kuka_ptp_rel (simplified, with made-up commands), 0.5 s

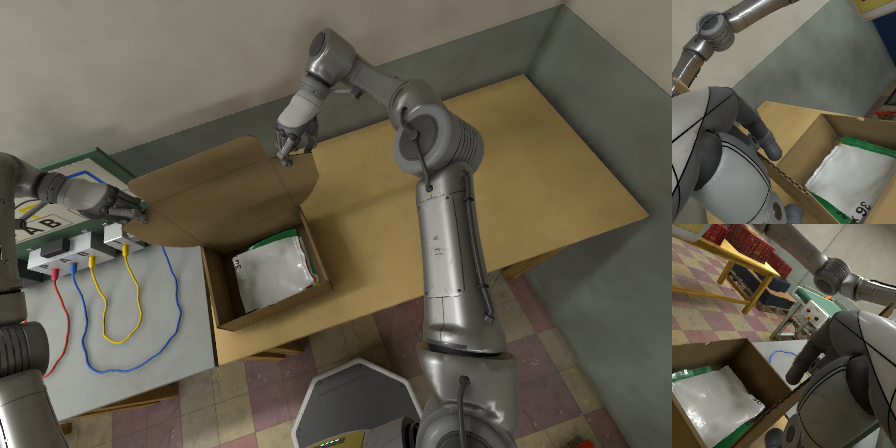R joints 96 46 -121 45 3 98 61, 685 -186 1117, -16 30 -94, -46 82 34, 27, tips 15 20 123, 17 81 124, 7 47 81, -11 43 72. L joints 75 43 -35 53 126 -111 -78, 686 214 1117, -16 -29 -94, 46 82 -34, 28, tips 15 -20 122, 17 -81 123, 7 -47 80, -11 -44 71. Torso joints 737. Base. Camera 215 -173 1693, 43 -5 -90, -36 -92 -12

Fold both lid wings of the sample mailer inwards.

R: PTP_REL {A1 2.48, A2 11.66, A3 0.78, A4 21.83, A5 2.35, A6 -24.69, A7 8.33}
R: GRIP(27.2)
L: PTP_REL {A1 -9.24, A2 9.41, A3 1.63, A4 20.31, A5 0.37, A6 20.97, A7 15.60}
